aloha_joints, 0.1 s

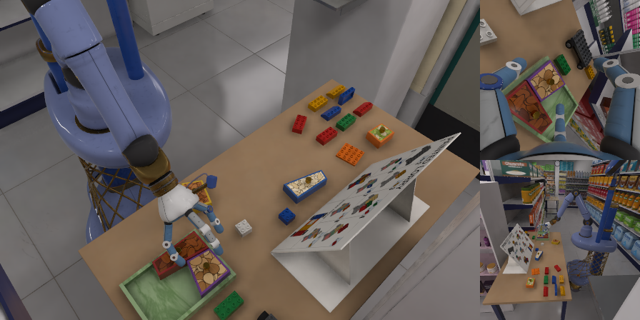R joints 11 26 16 128 -8 -21 57, 597 57 115, 73 17 -66, 51 -78 37, 114, tips 0 -65 147, 56 33 147, -56 33 147. Torso joints 462. Base. Camera 946 -69 873, -53 33 -78, 52 85 0
[0.199, 0.449, 0.274, 2.238, -0.148, -0.371, 0.993, 0.80, 0.000, -0.065, 0.147, 0.056, 0.033, 0.147, -0.056, 0.033, 0.147, 0.462, 0.000, 0.000, 0.000]

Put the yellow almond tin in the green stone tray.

[0.564, 0.451, 0.585, 2.321, -0.655, -0.346, 1.144, 0.80, 0.000, -0.065, 0.147, 0.057, 0.033, 0.147, -0.057, 0.033, 0.147, 0.462, 0.000, 0.000, 0.000]
